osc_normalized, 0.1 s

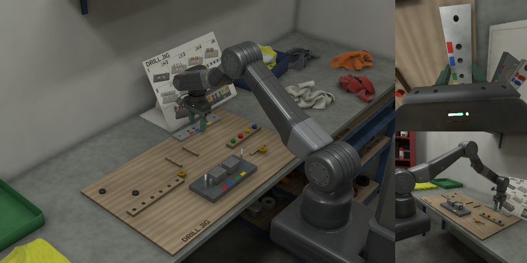R 737 -168 26, 0 0 -100, 100 -4 0, 49. Base. Camera -458 1136 1163, 56 -62 -55, -74 -68 0

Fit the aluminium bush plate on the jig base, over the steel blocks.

[-0.004, -0.004, 0.006, 0.000, 0.000, 0.000, 0.28, 0.000, 0.000, 0.000]
